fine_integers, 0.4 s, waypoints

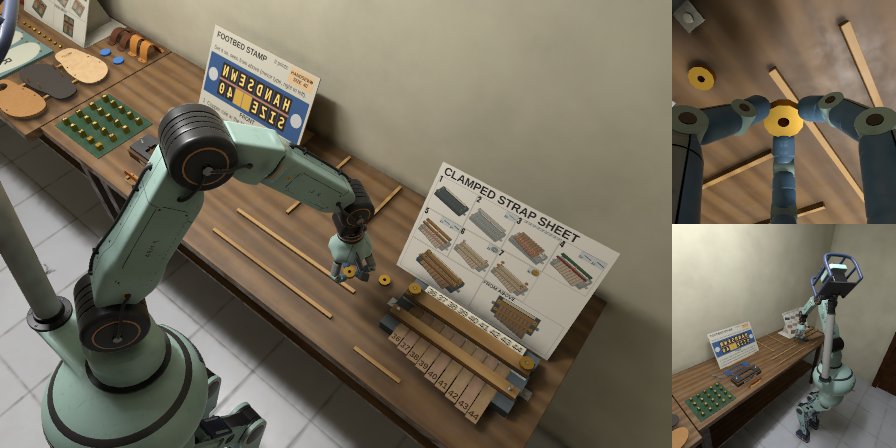R 409 -211 924, 1 0 -100, -45 89 0, 24, tips 0 -20 145, 17 10 145, -17 10 145. Base. Camera -120 -605 1954, 47 39 -79, 64 -77 0
40921,-21052,92404,-7262,30481,50,2373,0,-2014,14511,1677,1019,14498,-1728,974,14515,0,0,0

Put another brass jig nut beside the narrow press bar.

42468,-31518,92536,-8617,30188,-155,900,0,-947,14033,436,298,13835,-473,215,13895,-1,3,0
